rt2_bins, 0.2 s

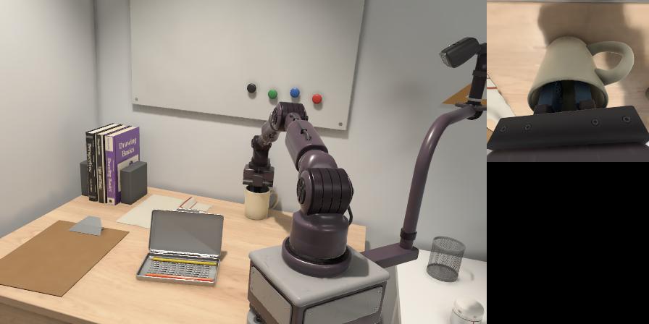R 529 -182 845, 0 0 -100, -56 -83 0, 19. Camera -545 471 1366, 83 -46 -31, -47 -88 6

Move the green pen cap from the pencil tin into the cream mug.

0 127 129 154 128 128 128 203
